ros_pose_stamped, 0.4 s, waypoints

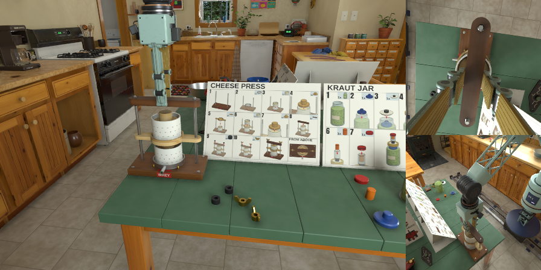R 925 -24 264, -1 0 -100, 100 0 -1, 36. Base. Camera 132 -280 491, 90 15 -40, 16 -99 -2
pose: {position: {x: 0.9249, y: -0.0239, z: 0.2637}, orientation: {x: -0.708, y: -0.706, z: 0.001, w: 0.004}}
gripper: {position: 0.0363}
base: {forward: 0.0000, left: 0.0000, turn_left: 0.000}

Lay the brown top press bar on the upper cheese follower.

pose: {position: {x: 0.9252, y: -0.0240, z: 0.2422}, orientation: {x: -0.705, y: -0.709, z: -0.002, w: -0.001}}
gripper: {position: 0.0000}
base: {forward: 0.0000, left: 0.0002, turn_left: 0.000}
